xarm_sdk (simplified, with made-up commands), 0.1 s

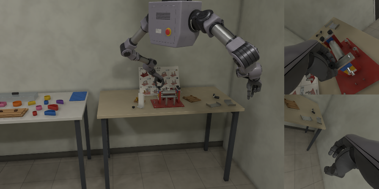R 321 -385 312, 0 0 -100, 94 34 0, 36, tips 15 21 125, 23 72 126, 5 72 125, -11 40 66, -27 38 59. L 299 457 162, 0 1 -100, -85 53 0, 18, tips 15 -30 124, 22 -64 125, 5 -64 124, -12 -42 56, -28 -39 51. Base. Camera -1059 -1083 822, 57 75 -34, 80 -60 0
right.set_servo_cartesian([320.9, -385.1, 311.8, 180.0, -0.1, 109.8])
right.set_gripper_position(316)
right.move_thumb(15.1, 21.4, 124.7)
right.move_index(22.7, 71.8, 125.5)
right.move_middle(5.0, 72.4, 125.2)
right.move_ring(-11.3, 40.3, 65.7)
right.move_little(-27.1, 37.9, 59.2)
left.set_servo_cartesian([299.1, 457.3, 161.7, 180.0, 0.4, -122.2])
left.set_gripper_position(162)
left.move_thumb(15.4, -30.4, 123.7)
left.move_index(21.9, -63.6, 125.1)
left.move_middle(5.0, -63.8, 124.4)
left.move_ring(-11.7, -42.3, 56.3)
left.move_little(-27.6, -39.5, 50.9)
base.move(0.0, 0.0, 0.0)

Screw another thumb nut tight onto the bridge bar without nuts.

right.set_servo_cartesian([320.9, -385.4, 312.0, 180.0, -0.1, 109.8])
right.move_thumb(15.2, 21.4, 124.7)
right.move_index(22.8, 71.8, 125.5)
right.move_middle(5.0, 72.2, 125.1)
right.move_ring(-11.5, 40.2, 65.8)
right.move_little(-27.2, 37.8, 59.3)
left.set_servo_cartesian([299.3, 457.5, 162.4, 180.1, -0.1, -147.4])
left.set_gripper_position(29)
left.move_thumb(16.6, -44.9, 119.8)
left.move_index(21.1, -56.7, 123.0)
left.move_middle(5.0, -56.1, 121.7)
left.move_ring(-11.6, -42.4, 56.2)
left.move_little(-27.3, -39.1, 51.7)
base.move(0.0, 0.1, 0.0)
